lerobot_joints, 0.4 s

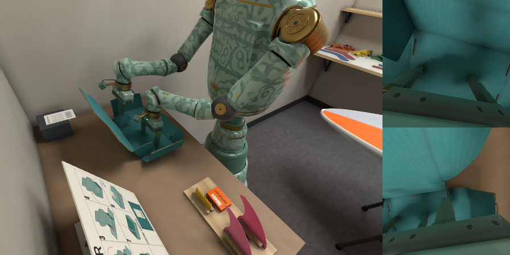R joints 33 3 -21 74 47 -109 37, 534 -148 873, 20 5 -98, 30 -95 2, 0. L joints 35 -6 -56 62 43 -97 95, 440 -20 796, 18 4 -98, 23 -97 0, 109. Torso joints 423. Base. Camera 585 666 1422, -36 -69 -62, -91 40 8
{"right_j1.pos": 33.5, "right_j2.pos": 3.1, "right_j3.pos": -20.9, "right_j4.pos": 74.2, "right_j5.pos": 46.8, "right_j6.pos": -108.9, "right_j7.pos": 37.1, "right_grip.pos": 0, "left_j1.pos": 35.1, "left_j2.pos": -5.8, "left_j3.pos": -56.2, "left_j4.pos": 61.9, "left_j5.pos": 42.8, "left_j6.pos": -97.2, "left_j7.pos": 95.2, "left_grip.pos": 99, "t1.pos": 422.8, "forward.pos": 0.0, "left.pos": 0.0, "turn_left.pos": 0.0}

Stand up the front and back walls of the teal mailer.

{"right_j1.pos": 32.8, "right_j2.pos": 3.6, "right_j3.pos": -21.3, "right_j4.pos": 72.0, "right_j5.pos": 46.5, "right_j6.pos": -106.3, "right_j7.pos": 35.6, "right_grip.pos": 0, "left_j1.pos": 35.4, "left_j2.pos": -5.8, "left_j3.pos": -56.4, "left_j4.pos": 60.2, "left_j5.pos": 42.5, "left_j6.pos": -95.2, "left_j7.pos": 94.4, "left_grip.pos": 100, "t1.pos": 421.5, "forward.pos": 0.1, "left.pos": 0.0, "turn_left.pos": 0.0}
